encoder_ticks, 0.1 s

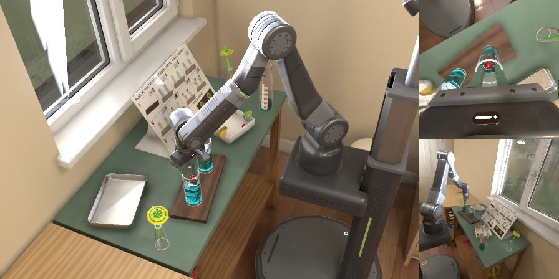R joints -45 35 93 0 52 66, 429 281 144, 0 0 -100, 34 94 0, 26. Torso joints 469. Base. Camera -104 1158 1220, 34 -66 -67, -91 -41 -6
1531,2448,3109,2047,2636,2794,26,469,0,0,2048

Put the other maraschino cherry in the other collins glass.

1532,2442,3107,2047,2644,2794,26,470,0,0,2048
